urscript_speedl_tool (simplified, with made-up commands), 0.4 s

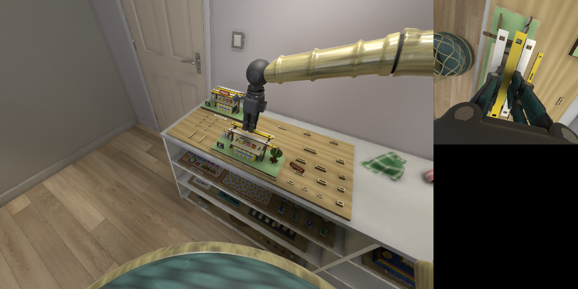R 145 446 578, 0 100 0, 54 0 84, 18. Base. Head 9 44. Camera 630, 0 69 72, 100 0 0

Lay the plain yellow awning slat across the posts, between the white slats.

speedl(in_tool([0.001, 0.000, 0.002, 0.00, 0.00, 0.00]), a=5)
rq_move(237)
set_base([0.000, 0.000, 0.000])
set_head([0.00, 0.00])
